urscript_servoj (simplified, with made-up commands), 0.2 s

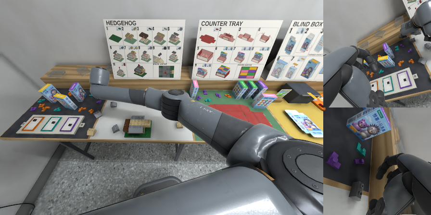R joints 75 -1 -66 49 28 -52 19, 714 186 54, 42 -24 -87, 64 76 10, 25, tips 18 17 108, 27 75 109, 6 44 75, -13 40 67. L joints 108 137 -79 140 105 -74 29, 399 387 304, 1 -1 -100, -100 -2 -1, 22, tips 18 -20 107, 26 -73 109, 6 -44 75, -13 -40 67. Torso joints 529. Head -14 51. Camera 124 -18 498, 61 -16 -77, -24 -97 0
right: servoj([1.3102, -0.0243, -1.1501, 0.8495, 0.4819, -0.9047, 0.3356])
right: rq_move(187)
right: set_thumb([0.018, 0.017, 0.108])
right: set_index([0.027, 0.075, 0.109])
right: set_middle([0.006, 0.044, 0.075])
right: set_ring([-0.013, 0.040, 0.067])
left: servoj([1.8904, 2.3965, -1.3753, 2.4415, 1.8253, -1.2871, 0.5089])
left: rq_move(197)
left: set_thumb([0.018, -0.020, 0.107])
left: set_index([0.026, -0.073, 0.109])
left: set_middle([0.006, -0.044, 0.075])
left: set_ring([-0.013, -0.040, 0.067])
set_torso([0.529])
set_head([-0.2463, 0.8844])

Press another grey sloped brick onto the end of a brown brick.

right: servoj([1.3047, -0.0309, -1.1593, 0.8334, 0.4636, -0.8842, 0.3477])
right: set_thumb([0.017, 0.017, 0.109])
right: set_index([0.026, 0.075, 0.109])
right: set_ring([-0.013, 0.041, 0.066])
left: servoj([1.8905, 2.3974, -1.3762, 2.4409, 1.8264, -1.2861, 0.5076])
left: rq_move(195)
left: set_index([0.026, -0.072, 0.109])
left: set_middle([0.006, -0.044, 0.074])
